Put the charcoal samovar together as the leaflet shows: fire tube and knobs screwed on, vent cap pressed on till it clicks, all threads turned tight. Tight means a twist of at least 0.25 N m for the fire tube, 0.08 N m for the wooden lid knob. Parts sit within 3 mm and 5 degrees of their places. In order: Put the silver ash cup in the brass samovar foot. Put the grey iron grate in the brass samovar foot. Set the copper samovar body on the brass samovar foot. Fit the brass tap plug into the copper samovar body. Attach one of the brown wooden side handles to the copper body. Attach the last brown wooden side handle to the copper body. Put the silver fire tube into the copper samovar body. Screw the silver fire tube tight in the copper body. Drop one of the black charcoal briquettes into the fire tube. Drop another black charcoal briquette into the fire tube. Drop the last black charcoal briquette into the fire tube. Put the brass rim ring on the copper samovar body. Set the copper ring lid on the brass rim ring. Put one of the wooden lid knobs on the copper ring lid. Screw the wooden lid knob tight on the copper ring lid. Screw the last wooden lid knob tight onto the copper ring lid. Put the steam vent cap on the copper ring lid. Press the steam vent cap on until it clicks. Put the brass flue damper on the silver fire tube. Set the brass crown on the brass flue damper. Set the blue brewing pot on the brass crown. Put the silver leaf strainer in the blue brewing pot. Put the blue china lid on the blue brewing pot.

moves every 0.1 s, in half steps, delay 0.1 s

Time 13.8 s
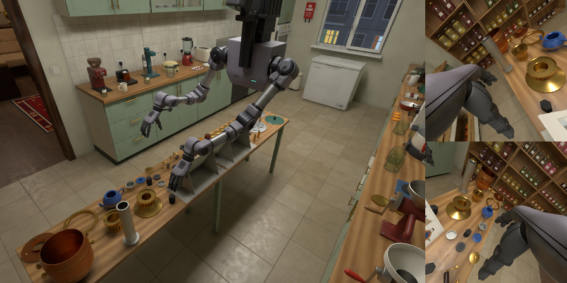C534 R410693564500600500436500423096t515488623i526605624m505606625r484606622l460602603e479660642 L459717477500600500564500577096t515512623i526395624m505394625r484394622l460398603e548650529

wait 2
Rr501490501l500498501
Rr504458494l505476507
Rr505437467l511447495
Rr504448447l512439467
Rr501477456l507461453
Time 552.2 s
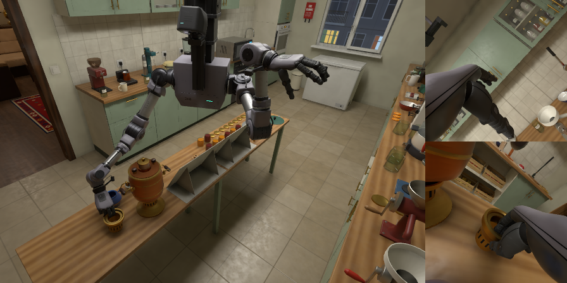C534 R368759456503600496558496419003t515538623i521557624m505554624r488541558l473539553e391675534 L572561422561569462458570558096t515512623i526395624m505394625r484394622l460398603e552623463

R500494500
R500486500r500501499l500501499
R498474500
R496456497
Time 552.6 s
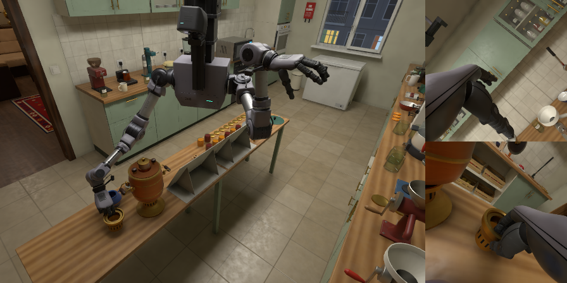C534 R368757456503600496558496419003t515538623i521557624m505554624r488542557l472539552e391676535 L572561422561569462458569558096t515512623i526395624m505394625r484394622l460398603e552623463

R490436496
R485422495500496500500
R479410494500494498500
R473404491498492498500
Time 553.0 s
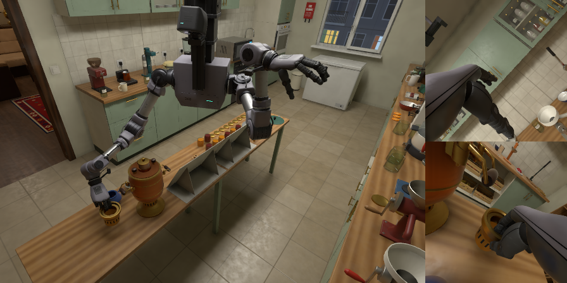C534 R365740455503600497560496420003t515538623i521557624m505554624r488542556l472540551e386675542 L572561422561569462458569558096t515512623i526395624m505394625r484394622l460398603e552623463

R469398491498492498500
R468396488500490498500
R471398489500490498500
R473396489498492500500
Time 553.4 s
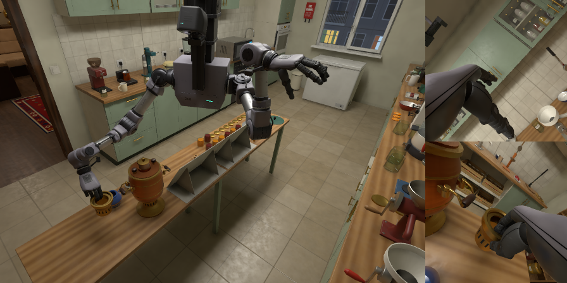C534 R358717453503600496566495425003t515538623i521557624m505554624r488542556l472540551e377668541 L572561422561569462458570558096t515512623i526395624m505394625r484394622l460398603e552623463

R484400497500492500500
R498400502500492498500
R513398506500492498500
R528400513500492498500
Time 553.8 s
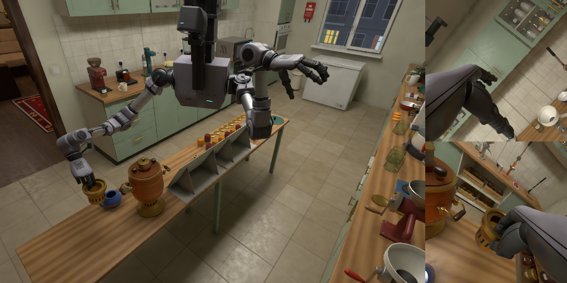C534 R358695453503600496570495429003t515538623i521557624m505554624r488542556l472540551e370662542 L572561422561569462458570558096t515512623i526395624m505394625r484394622l460398603e552623463

R538402517500494498500
R541400519498494498500
R541402519498492498500
R542400517500492498500
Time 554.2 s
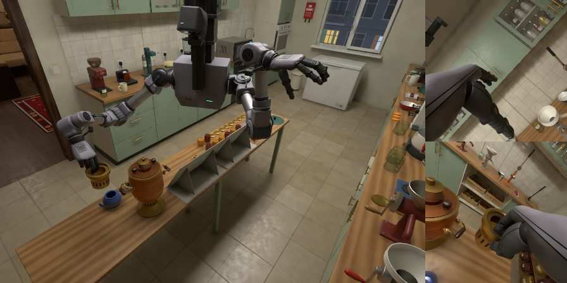C534 R366674458504600496574495433003t515538623i521557624m505554624r488542556l472540551e364656546 L572561422561569462458569558096t515512623i526395624m505394625r484394622l460398603e552623463

R542402517500494498500
R542402517500492498500
R545418524500490498500
R549442531500486498500
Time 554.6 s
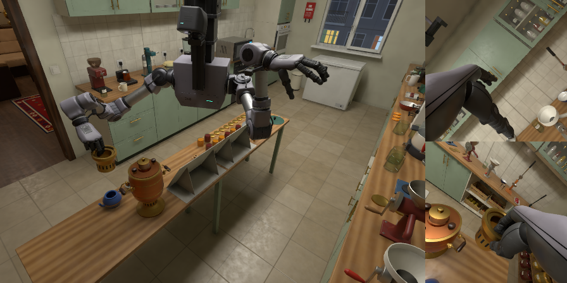C534 R376654462503600496578495437003t515538623i521557624m505554624r488542556l472540551e359649545 L572561422561569462458570558096t515512623i526395624m505394625r484394622l460398603e552623463

R555472544501482496500
R560506553499476496500
R564528562498472498500
R568540565500470498500
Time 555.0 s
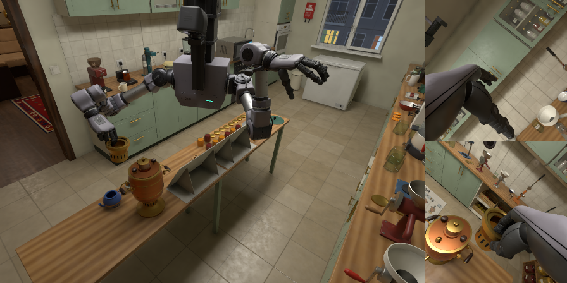C534 R389653474504600497587495451003t515538623i521557624m505554624r488542556l472540551e354644555 L572561422561569462458569558096t515512623i526395624m505394625r484394622l460398603e552623463

R566542564501472496500
R559538557501474496500
R547532547498478498500
R534520528498486498500
